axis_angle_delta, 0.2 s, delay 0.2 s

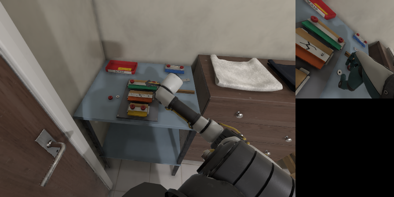R 438 -499 38, 0 0 -100, 70 -72 0, 19, tips 17 23 106, 17 71 107, 6 43 74, -10 40 65, -22 39 59. Base. Head -39 44. Camera 68 -58 611, 53 -45 -72, -63 -77 2

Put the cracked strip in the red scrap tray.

position: 4.0 3.4 3.0; rotation: -0.67 -0.74 0.00 3.0; gripper: 2.4; thumb: 0.0 -0.4 0.0; index: 0.0 0.4 0.0; middle: 0.0 0.0 0.0; ring: 0.0 0.0 0.0; little: 0.0 0.0 0.0
base: 0.0 0.0 0.0
head: 0.1 0.0
